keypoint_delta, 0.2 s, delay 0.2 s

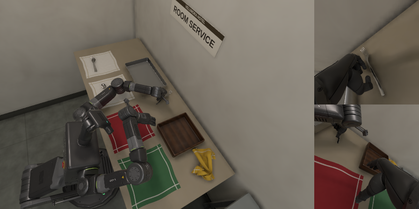R -10 937 488, 0 100 0, 95 0 32, 96, tips 15 -12 123, 21 106 124, 4 106 125, -13 107 122, -28 104 102. L 112 1056 790, -18 97 15, -67 -1 -74, 12, tips 18 -28 106, 18 -66 108, 6 -43 74, -10 -40 66, -21 -39 60. Base. Camera 1875, 7 82 56, 100 -8 0

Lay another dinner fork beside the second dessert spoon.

R500500500500500500500500500 L500495503501501505520503496t500500500i500500500m500500499r500500500l499500499
